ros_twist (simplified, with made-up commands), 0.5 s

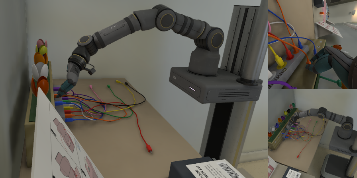R 708 109 103, 64 -1 -77, 1 100 0, 1, tips 15 29 104, 13 47 105, 5 38 52. Base. Camera 740 907 413, -34 -88 -33, -94 33 10

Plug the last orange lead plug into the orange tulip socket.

twist: {linear: {x: -0.003, y: 0.000, z: 0.001}, angular: {x: 0.00, y: 0.00, z: 0.00}}
gripper: {position: 0.000}
thumb: {thumb_x: 0.001, thumb_y: -0.015, thumb_z: 0.008}
index: {index_x: 0.001, index_y: 0.013, index_z: 0.007}
middle: {middle_x: 0.000, middle_y: 0.000, middle_z: 0.000}
cmd_vel: {linear: {x: 0.000, y: 0.000}, angular: {z: 0.000}}
